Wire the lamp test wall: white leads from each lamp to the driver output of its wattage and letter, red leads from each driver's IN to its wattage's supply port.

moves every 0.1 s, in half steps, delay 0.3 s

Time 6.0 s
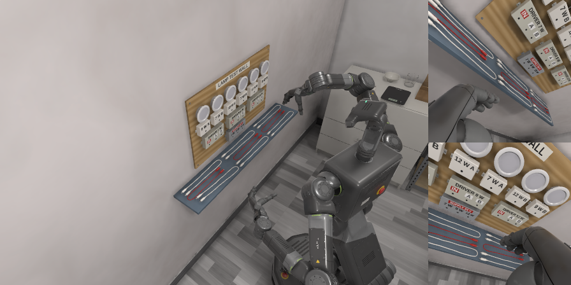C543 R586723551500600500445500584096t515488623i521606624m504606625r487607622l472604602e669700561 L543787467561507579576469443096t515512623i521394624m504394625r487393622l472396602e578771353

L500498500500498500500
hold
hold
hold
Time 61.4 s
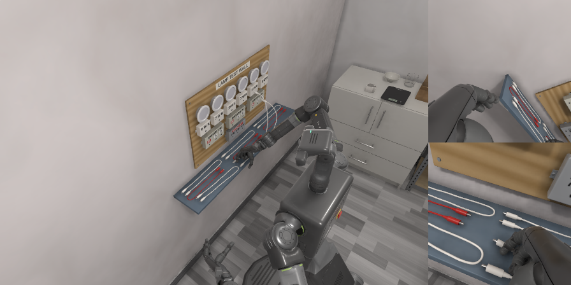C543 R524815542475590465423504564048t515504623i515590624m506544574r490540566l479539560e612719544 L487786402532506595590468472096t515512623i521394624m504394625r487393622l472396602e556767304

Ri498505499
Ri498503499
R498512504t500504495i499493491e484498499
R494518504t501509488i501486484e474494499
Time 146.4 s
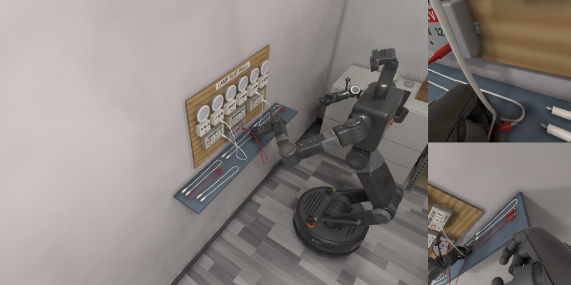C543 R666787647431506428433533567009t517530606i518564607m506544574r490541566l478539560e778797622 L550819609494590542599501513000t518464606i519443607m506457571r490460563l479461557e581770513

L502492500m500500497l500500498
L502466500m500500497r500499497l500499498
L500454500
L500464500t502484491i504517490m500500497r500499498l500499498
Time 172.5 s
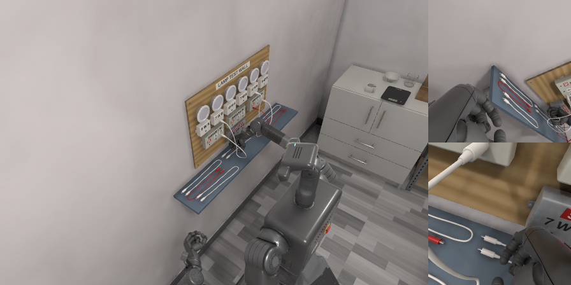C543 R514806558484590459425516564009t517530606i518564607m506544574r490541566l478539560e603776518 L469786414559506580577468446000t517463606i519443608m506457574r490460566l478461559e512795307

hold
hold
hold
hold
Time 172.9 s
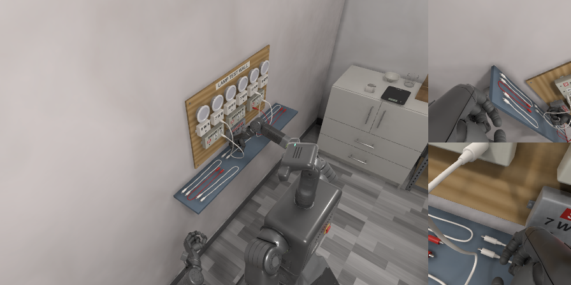C543 R514806558484590459425516564009t517530606i518564607m506544574r490541566l478539560e603776518 L469786414559506580577467446000t517463606i519443608m506457574r490460566l478461559e512795307

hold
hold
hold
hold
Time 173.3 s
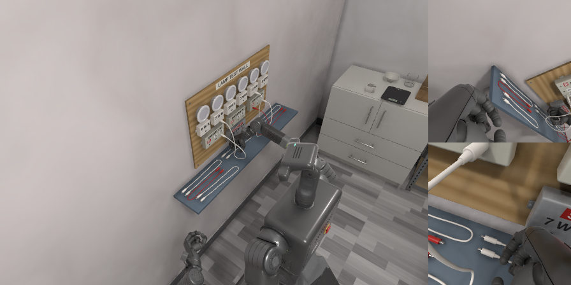C543 R514806558484590459425516564009t517530606i518564607m506544574r490541566l478539560e603776518 L469786414559506580577467446000t517463606i519443608m506457574r490460566l478461559e512795307

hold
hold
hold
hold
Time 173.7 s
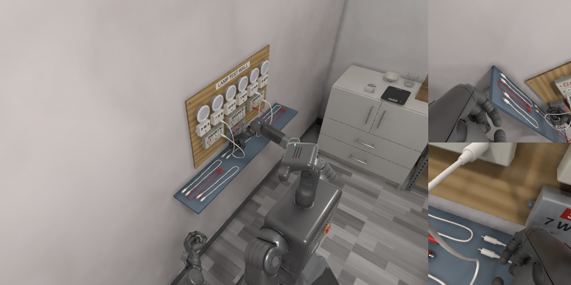C543 R514806558484590459425516564009t517530606i518564607m506544574r490541566l478539560e603776518 L469786414559506580577467446000t517463606i519443608m506457574r490460566l478461559e512795307

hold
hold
R492504498t500496500i499503500
R486510495t499491500i498509500
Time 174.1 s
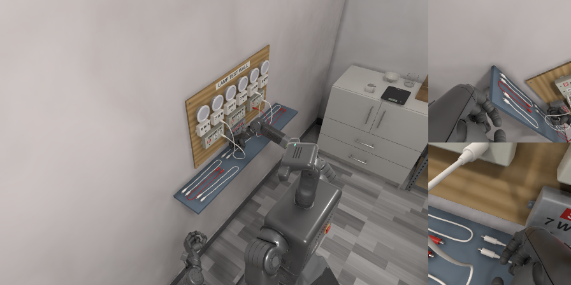C543 R514806558484590459425516564009t517530606i518564607m506544574r490541566l478539560e603776518 L469786414559506580577467446000t517463606i519443608m506457574r490460566l478461559e512795307

R480512493t498486503i498514501
R482512493t497486509i498516509
R482510493t498485515i498515516
R482512491t500488513
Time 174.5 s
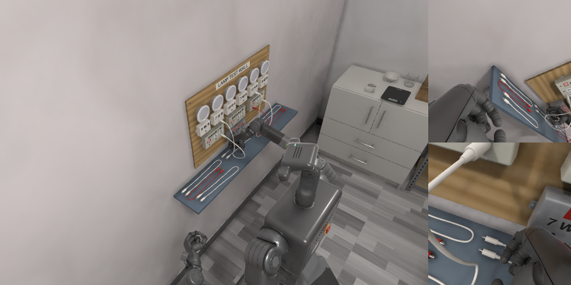C543 R513806557484589458424516564015t517526606i517568608m506544574r490541566l478539560e602776518 L469786414559506580577468446000t517463606i519443608m506457574r490460566l478461559e512795307

R482512493i500504506
R484514495
R488522497
R494530498
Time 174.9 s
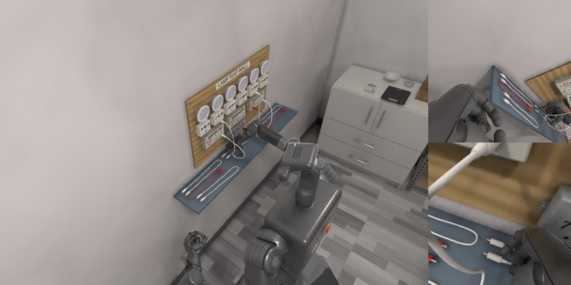C543 R510809556484590458424516564044t515507620i514588623m506544574r490541566l478539560e599777517 L469786414559506580577467446000t517463606i519443608m506457574r490460566l478461559e512795307

R508524490
R523510481
R533506471500500500500
R537506470
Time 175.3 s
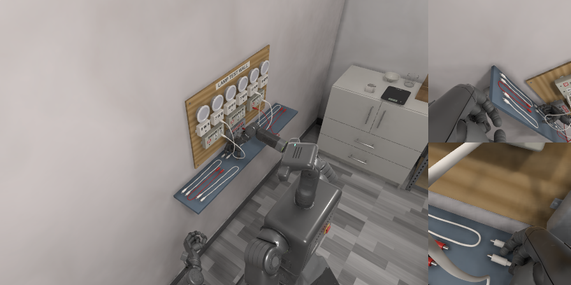C543 R507812555484590458424516564046t516505623i515589624m506544574r490541566l478539560e597779516 L469786414559506580577467446000t517463606i519443608m506457574r490460566l478461559e512795307

R537506470
R537504470i500497500
R535504470
R535504470i499496500
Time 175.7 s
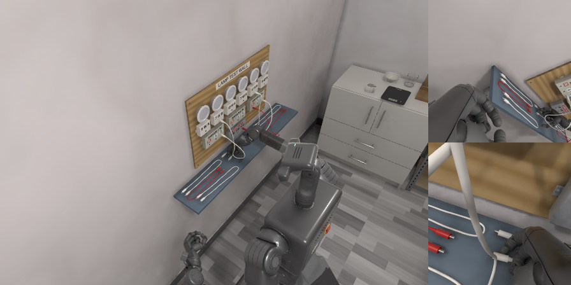C543 R512814551482590460424514564048t516504623i515591624m506544574r490541566l478539560e605780515 L469786414559506580577468446000t517463606i519443608m506457574r490460566l478461559e512795307

R535504470
R533504471
R523504481i499497501
hold
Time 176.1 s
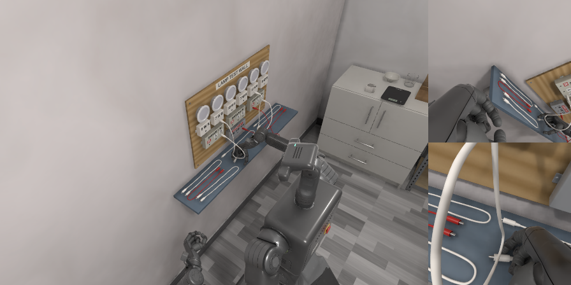C543 R519814546482590460425514564047t516505623i516590623m506544574r490541566l478539560e614780513 L469786414559506580577468446000t517463606i519443608m506457574r490460566l478461559e512795307

Ri500496501
hold
Ri500496500
R496502502498504498500t500503496i500493492
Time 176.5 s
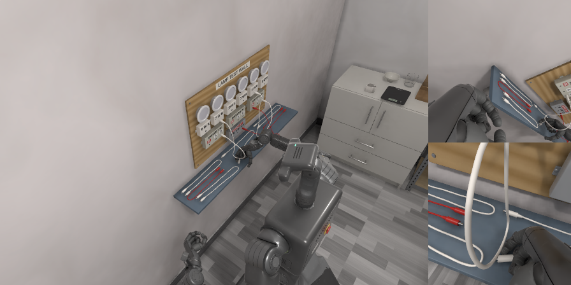C543 R523814542482590460424514564047t516504623i515590624m506544574r490541566l478539560e620780512 L469786414559506580577468446000t517463606i519443608m506457574r490460566l478461559e512795307

R488496509498514498500t500509488i501489483
R475486523500528498500t500511485i501491485
R462476534502542500500t501511488i501492492
R452470540502550500500t501511494i501490498
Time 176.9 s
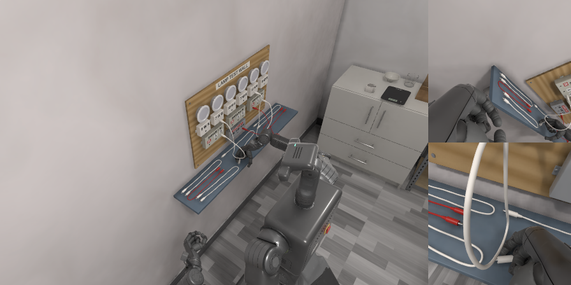C543 R523814542482590459425514564044t516505622i515586622m506544574r490541566l478539560e620780512 L469786414559506580577468446000t517463606i519443608m506457574r490460566l478461559e512795307

R450468542502554500500t501510498i501488500
R454472538502548500500t501510500i501495500
R465478530502538500500t501507500i501496500
R477486519500524500500t500499499i501496498m500500499r500500499l501500499
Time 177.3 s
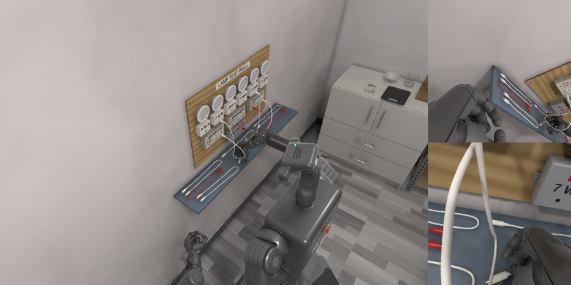C543 R517810548473590465443514581023t517519607i517573608m506544574r490541566l478539560e614781513 L469786414559506580577468446000t517463606i519443608m506457574r490460566l478461559e512795307

R490492510500514500500t499495500i500498500m499500500r500499500l501500500
Rt499500500
Rt500503500r500500501
Rt501504500
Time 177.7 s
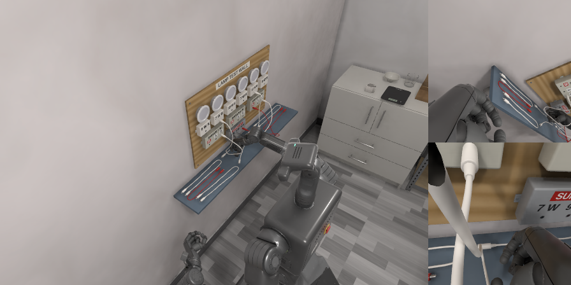C543 R509806554465590474466514593010t517529606i518565607m506544574r490541566l478539560e605782514 L469786414559506580577467446000t517463606i519443608m506457574r490460566l478461559e512795307

Rt501505498i501493498m501500499r500501499l500500499
R498500502t500497500i499504500m501500500r500500499l500500499
R490504502500498500500t499491500i498510500
R478508503t498487502i498517501r500500501
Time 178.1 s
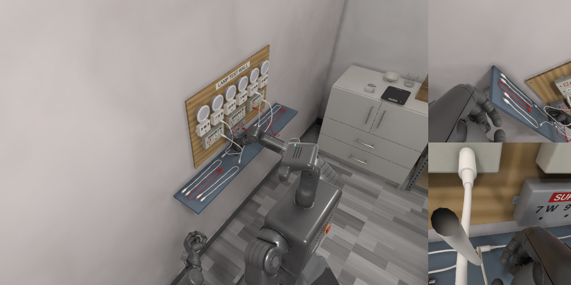C543 R509806555464590475468514594010t517529606i518564608m506543574r490540566l479539560e604782514 L469786414559506580577468446000t517463606i519443608m506457574r490460566l478461559e512795307

R472512503500498500500t498485509i498517509l500500501
R470512503500498500500t499484514i499514515
R472510503t500487514i500510514
R472512503500498500500i500504506
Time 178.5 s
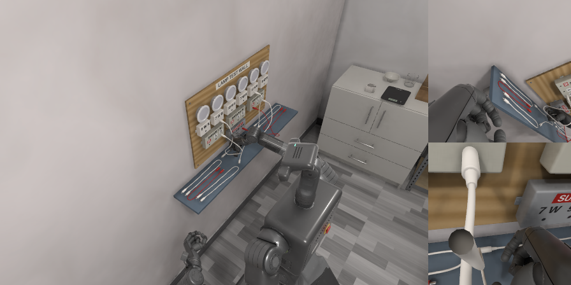C543 R507807555464590474467514594021t516522606i516573608m507543574r490540566l479539559e602782514 L469786414559506580577468446000t517463606i519443608m506457574r490460566l478461559e512795307

R474514503i500502502
R476516503500498500500
R480522505i500501500
R488528505
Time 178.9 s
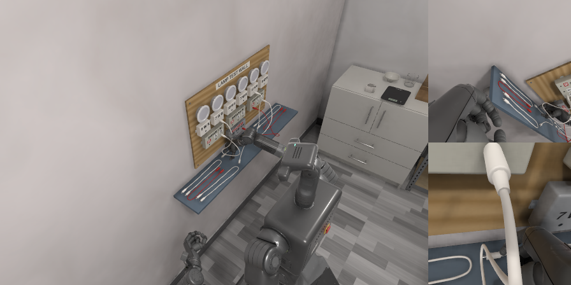C543 R502809555465590474466514593045t515506621i515588623m507543574r490540566l479539560e597783514 L469786414559506580577467446000t517463606i519443608m506457574r490460566l478461559e512795307

R504522494
R523510481
R535506472500500500500
R539506468i499498500
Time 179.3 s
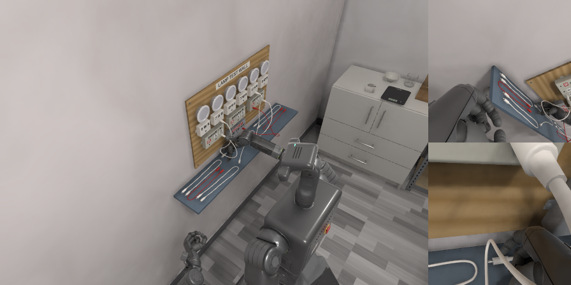C543 R498812556465590473465514593046t516505623i515589624m507543574r490540566l479539560e593784513 L469786414559506580577467446000t517463606i519443608m506457574r490460566l478461559e512795307

R539506468i498497500
R535504472
R525504485498492498500t499499500i498497500
R512506499500482500500i498497500
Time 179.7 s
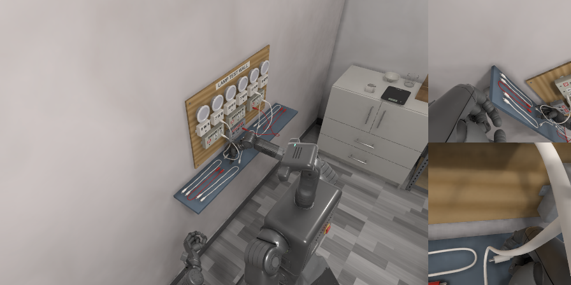C543 R503814552464590475465512593047t516505623i516591624m507543574r490540566l479539560e600786511 L469786414559506580577468446000t517463606i519443608m506457574r490460566l478461559e512795307

R502508510502472500500
R497508516502466502500i500497501
R497508520502464502500i500499501
R495508520504462502500i501502501
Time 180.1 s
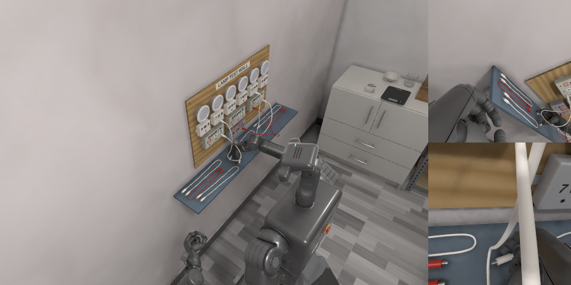C543 R507814549465590473461512591047t515504623i515590623m507543574r490540566l479539560e606786511 L469786414559506580577468446000t517463606i519443608m506457574r490460566l478461559e512795307

R495508522504462502500i500504500
R493508522504464502500i500507500
R495508520502468502500i500507500
R495506516502474502500i499508500
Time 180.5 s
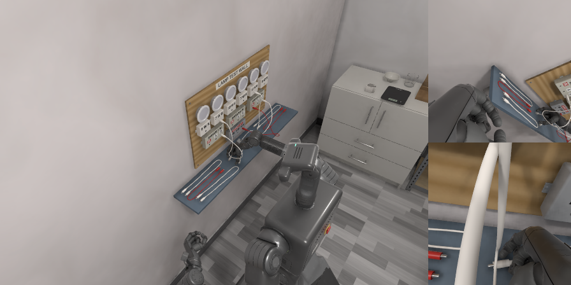C543 R507814552470590469441508580044t515504623i515583624m507543574r490540566l479539560e606783513 L469786414559506580577468446000t517463606i519443608m506457574r490460566l478461559e512795307

R498506510500484500500i499507499
R498506504t501500500i499507499
hold
hold
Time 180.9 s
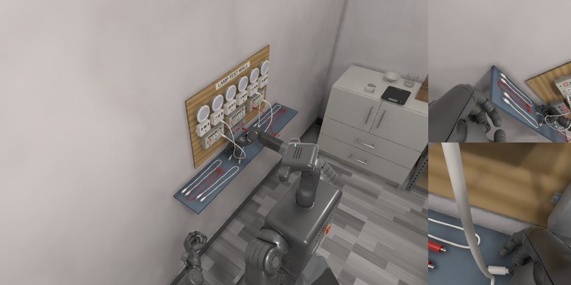C543 R506815555475590465425504566046t514504623i516586624m507543574r490540566l479539560e602781515 L469786414559506580577468446000t517463606i519443608m506457574r490460566l478461559e512795307

hold
hold
hold
Ri499503500
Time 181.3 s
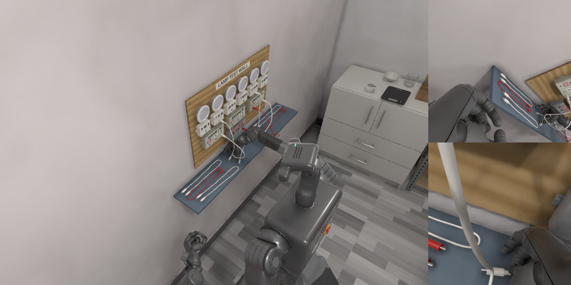C543 R506815556476590465423504563048t515504623i515590624m507543574r490540566l479539560e601781515 L469786414559506580577468446000t517463606i519443608m506457574r490460566l478461559e512795307

hold
Ri499502500
R498506500500498498500t499501498i499498495
R496510502502486500500t500506493i500491488
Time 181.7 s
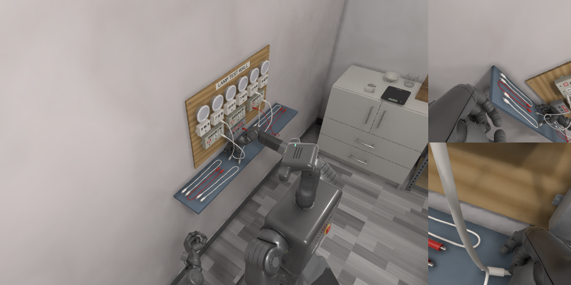C543 R506815556476590465423504563048t515504623i515590624m507543574r490540566l479539560e601781515 L469786414559506580577468446000t517463606i519443608m506457574r490460566l478461559e512795307

R494514506502472504500t501512484i501486485
R492514508502462506500t501512486i502488489
R492514508504462506500t501510490i502490495
R492512502504474504500t501509497i501491499
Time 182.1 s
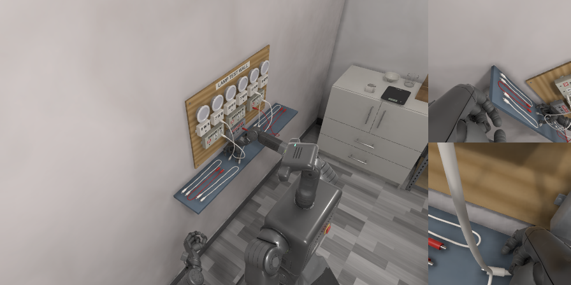C543 R506815556476591465422504563046t515505622i515589621m507543574r490540566l479539560e600781515 L469786414559506580577468446000t517463606i519443608m506457574r490460566l478461559e512795307

R496512498t501511499i501490500
R500508498500498500500i500495500
R502504502t500502501i500499500
Rt499500499i501495498m500500499r500500498l500500499
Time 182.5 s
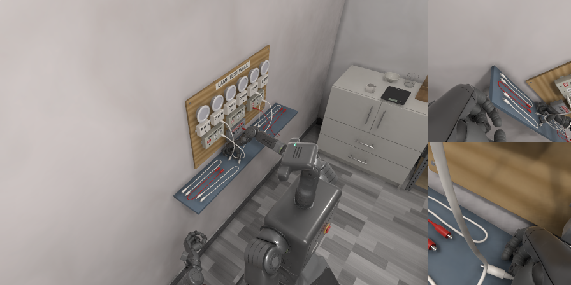C543 R505819557482591462409500542021t517521606i517571608m507543574r490540566l479539560e593780516 L469786415559506580577467446000t517463606i519443608m506457574r490460566l478461559e512795307

R500504502t499508496i502487494m500500497r500500497l501500497
Rt500517492i504480489r500500497
Rt501516494i503486493m500500497r500500497l501500497
Rt501510497i502491498m500500497r500500497l501500497
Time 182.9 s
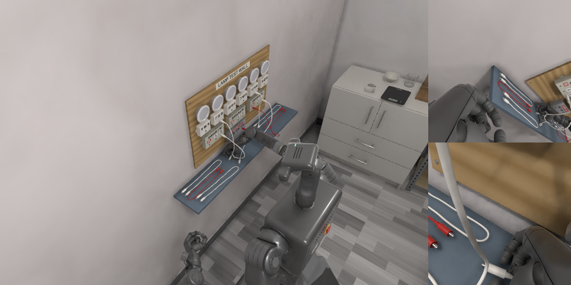C543 R505819557482591462409499541012t518527606i518565607m507543574r490540566l479539560e593780515 L469786414559506580577468446000t517463606i519443608m506457574r490460566l478461559e512795307

Rt500505499i501494500m500500497r500500497
R508490496t500503499m500500497r500500497l500500498
R523472489t501508495i500490494m500500497r500500497l500500498
R545442480t501507496m500500497l500500498
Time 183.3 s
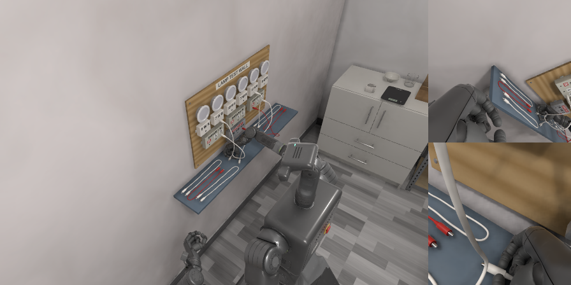C543 R505820557482591462409500541001t518534605i520556605m507544570r490540562l479539556e593780515 L469786414559506580577468446000t517463606i519443608m506457574r490460566l478461559e512795307

R567412471t500507497i501490495m500500497r500501497l500501498
R582396464494502502500t500504498i501492497m500500497l500501498e602466509
R586390462486506505500t500505497i502491496m500501498
R584392462472512509500r499501499l500501499
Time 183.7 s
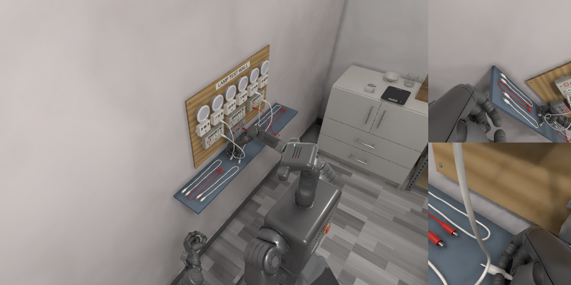C543 R509815555482591462409500541000t518535605i519556607m507544566r490540559l479539553e599780516 L469786415559506580577467446000t517463606i519443608m506457574r490460566l478461559e512795307

R580396461457518514500t500505497m500501499
R570410453449522518500r499502499l500501500
R559430441445524518500t500504498l500501500
R542458420445524518500t500503498i500493496
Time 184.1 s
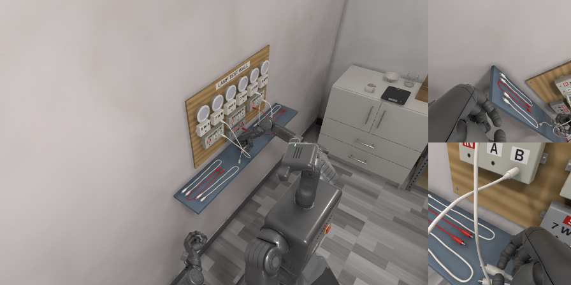C543 R525795548478587456411500545000t518535606i520555608m507544563r490541556l479540551e619773516 L469786414559506580577468446000t517463606i519443608m506457574r490460566l478461559e512795307

R522486401443524520500
R507510384443524520500i500494498
R498524374443524520500
R494530372447524518500t500503499m500500501r500500501
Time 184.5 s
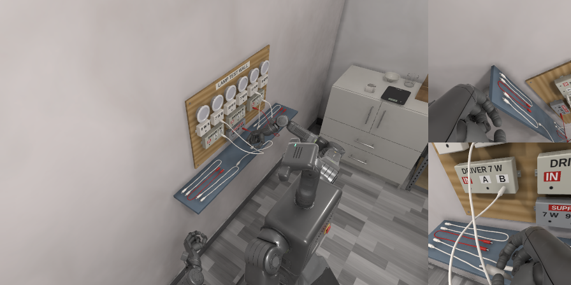C543 R535781538463568437417506556001t518534606i520555608m507545562r490543556l478542551e636769511 L469786414559506580577468446000t517463606i519443608m506457574r490460566l478461559e512795307

R492532372447522518500t500502499i501496498m500500502r500500502l501499501
R493528386453520516500m500499504r500499503l501499502
R494522410463516512500t500502499m500499504r500499503l501499503
R495514442476512509500m500499504r500499503l500499503
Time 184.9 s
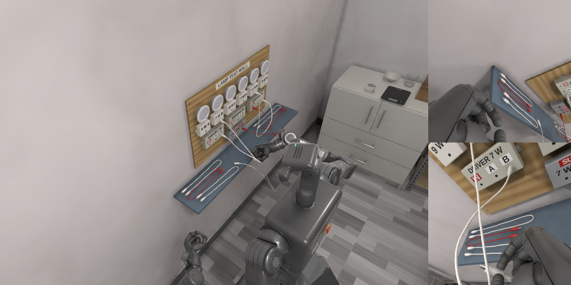C543 R536782512442533425427520565001t518534606i519555609m507545563r490543556l478542551e648780493 L469786414559506580577468446000t517463606i519443608m506457574r490460566l478461559e512795307

Rt500501499m500500503r500499503l500499503
R496502494i500497499m500500503r500499503
Rm500500503l501499502
Rr500500502l501500502
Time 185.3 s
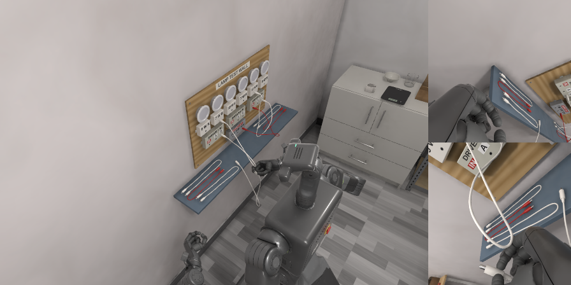C543 R535786494431508428433531567000t518534607i519555609m507544567r490541560l479540554e653789475 L469786414559506580577468446000t517463606i519443608m506457574r490460566l478461559e512795307

Rt500501500m499500502
Rl500500501
Rr500500501
Rm500500501l500500501 B500498500
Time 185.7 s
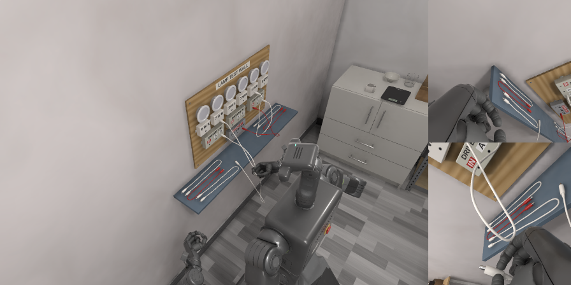C543 R535786493431506428433532567000t518534606i518555609m507543571r490541563l479539557e653789474 L469786414559506580577468446000t517463606i519443608m506457574r490460566l478461559e512795307

B500493500
B500487500
B500480500
B500473501
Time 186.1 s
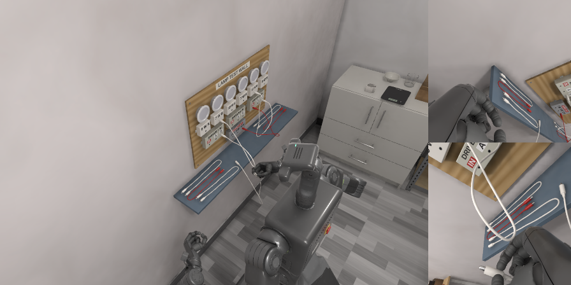C543 R535786493431506428433532567000t518534607i519555609m506543572r490541564l478539558e653789474 L469786414559506580577468446000t517463606i519443608m506457574r490460566l478461559e512795307

B500466501
B500461501
B499456500
B499450501
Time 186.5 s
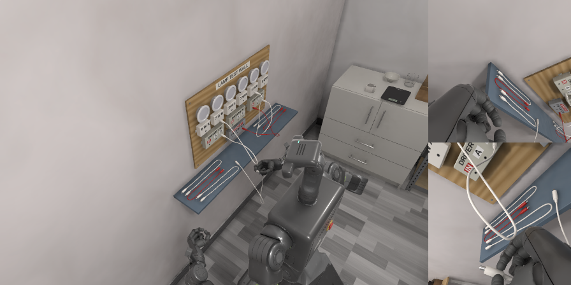C543 R539786498431506428433532567000t518534607i519555609m506543572r490541564l478540558e658789480 L474786420559506581577468446000t517463606i519443608m506457574r490460566l478461559e517795313

B500445501
B500442501
B500438501
B499434501
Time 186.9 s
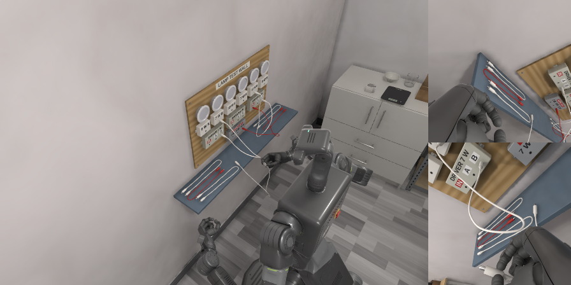C543 R551786511431506428433532567000t518534607i519555609m506543572r490541564l478540558e669789494 L485786433559506581577468446000t517463606i519443608m506457574r490460566l478461559e529795326

B499431501
B499428501
B500428501
B500427501
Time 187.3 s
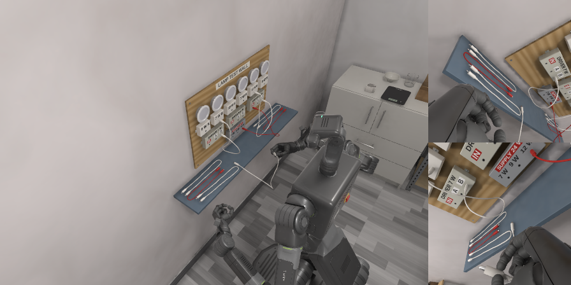C543 R567786531431506428433532567000t518534607i519555609m506543572r490541564l478540558e685789513 L502786452559506581578468446000t517463606i519443608m506457574r490460566l478461559e545795345

B500426501
B500426501
B499428501
B499429501
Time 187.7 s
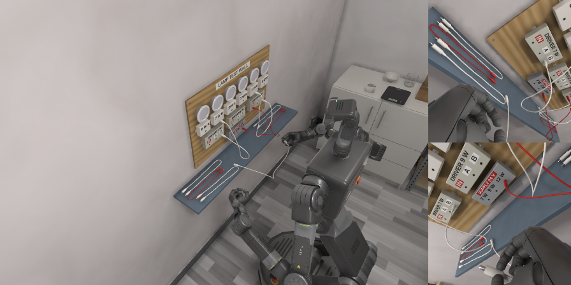C543 R584786550431506427432532567000t518534607i519555609m506543572r490541564l478540558e704789536 L519786472558506581578468446000t517463606i519443608m506457574r490460566l478461559e565795367

B499432501
B500434501
B500437501
B500440501
